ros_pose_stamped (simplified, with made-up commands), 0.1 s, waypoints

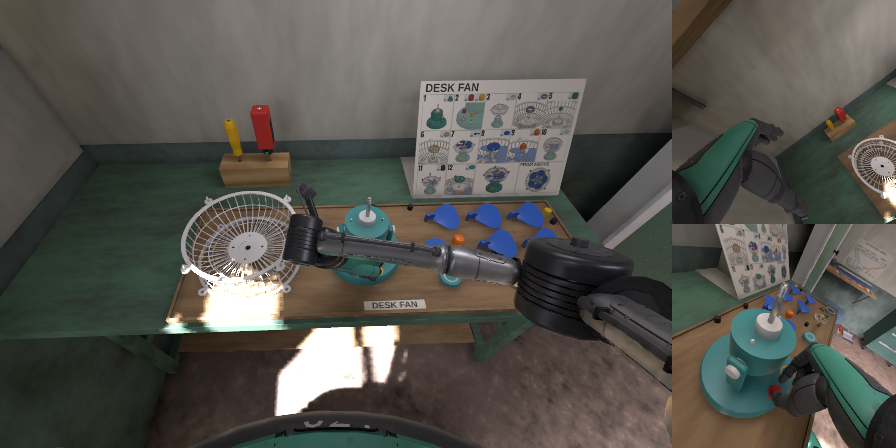R 423 -44 897, 22 4 -98, 20 -98 1, 5, tips 15 32 125, 15 61 126, 6 44 74, -10 40 66, -21 39 60. L 460 391 1487, 1 0 -100, -100 0 -1, 96, tips 15 12 123, 21 -106 124, 4 -106 125, -13 -107 122, -28 -104 102. Base. Head 0 49. Camera 88 0 1426, 64 0 -77, 0 -100 0
right_pose: {position: {x: 0.4231, y: -0.0439, z: 0.8966}, orientation: {x: -0.988, y: -0.103, z: -0.111, w: 0.007}}
right_gripper: {position: 0.0048}
right_thumb: {thumb_x: 0.0150, thumb_y: 0.0325, thumb_z: 0.1247}
right_index: {index_x: 0.0153, index_y: 0.0611, index_z: 0.1258}
right_middle: {middle_x: 0.0064, middle_y: 0.0435, middle_z: 0.0740}
right_ring: {ring_x: -0.0097, ring_y: 0.0399, ring_z: 0.0662}
right_little: {little_x: -0.0211, little_y: 0.0391, little_z: 0.0596}
left_pose: {position: {x: 0.4600, y: 0.3909, z: 1.4868}, orientation: {x: -0.707, y: 0.707, z: -0.004, w: 0.003}}
left_gripper: {position: 0.0960}
left_thumb: {thumb_x: 0.0150, thumb_y: 0.0120, thumb_z: 0.1231}
left_index: {index_x: 0.0211, index_y: -0.1057, index_z: 0.1242}
left_middle: {middle_x: 0.0040, middle_y: -0.1062, middle_z: 0.1253}
left_ring: {ring_x: -0.0126, ring_y: -0.1069, ring_z: 0.1215}
left_little: {little_x: -0.0282, little_y: -0.1044, little_z: 0.1022}
base: {forward: 0.0000, left: 0.0000, turn_left: 0.000}
head: {pan: 0.000, tilt: 0.850}

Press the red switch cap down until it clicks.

right_pose: {position: {x: 0.4232, y: -0.0436, z: 0.8947}, orientation: {x: -0.988, y: -0.102, z: -0.112, w: 0.011}}
right_gripper: {position: 0.0000}
right_thumb: {thumb_x: 0.0151, thumb_y: 0.0399, thumb_z: 0.1248}
right_index: {index_x: 0.0168, index_y: 0.0517, index_z: 0.1255}
right_middle: {middle_x: 0.0063, middle_y: 0.0436, middle_z: 0.0736}
right_little: {little_x: -0.0209, little_y: 0.0396, little_z: 0.0592}
left_pose: {position: {x: 0.4595, y: 0.3910, z: 1.4867}, orientation: {x: -0.707, y: 0.707, z: -0.001, w: 0.001}}
base: {forward: -0.0001, left: -0.0005, turn_left: 0.001}
head: {pan: 0.003, tilt: 0.838}
